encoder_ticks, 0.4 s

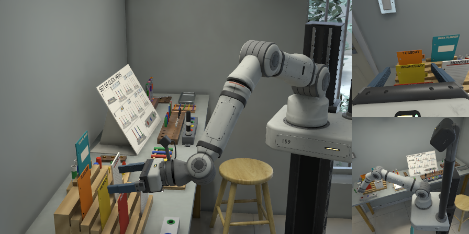R joints 12 65 72 73 -61 -42, 780 -343 977, 34 -93 -17, -94 -34 0, 110. Torso joints 554. Base. Camera 1723 303 1531, -85 -43 -32, -45 89 0
2184,2786,2866,2874,1352,1575,110,554,0,0,2048

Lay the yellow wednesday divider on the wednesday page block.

2198,2822,2816,2869,1366,1564,110,554,0,0,2048
